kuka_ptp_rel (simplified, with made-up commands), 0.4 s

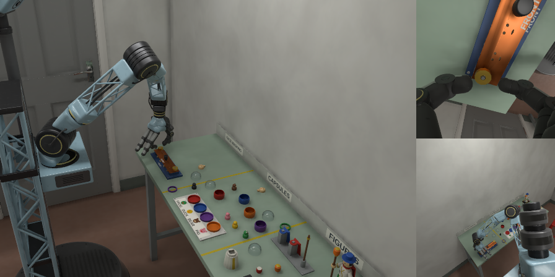R joints 25 46 57 121 125 -47 48, 565 187 54, -3 -1 -100, -94 -34 3, 37, tips 0 -31 158, 30 125 157, 0 29 160, -30 122 160. Torso joints 461. Base. Camera 14 -1658 1138, 36 80 -47, 92 -40 2

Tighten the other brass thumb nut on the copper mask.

PTP_REL {A1 -1.06, A2 0.98, A3 -1.40, A4 -0.04, A5 -1.25, A6 0.82, A7 1.29}
GRIP(36.7)
